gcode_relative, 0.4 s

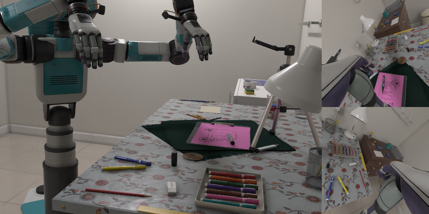R 624 -70 1064, 0 0 -100, 100 0 0, 93, tips 15 -10 122, 21 103 119, 4 105 123, -13 105 119, -28 101 98. L 498 378 1064, 0 0 -100, -100 0 0, 91, tips 15 10 122, 19 -103 119, 4 -88 123, -13 -94 122, -28 -97 101. Camera 1582 -414 1167, -83 51 -22, 51 86 4

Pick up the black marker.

T2 G91 G1 X0.0 Y0.0 Z0.0 A0.0 B0.0 C0.0 S65.2
T2 M100 (index) -1.4 0.0 0.0
T2 M100 (middle) 2.3 28.7 -28.6
T2 M100 (ring) 4.0 38.0 -41.3
T2 M100 (little) 9.4 50.2 -33.4
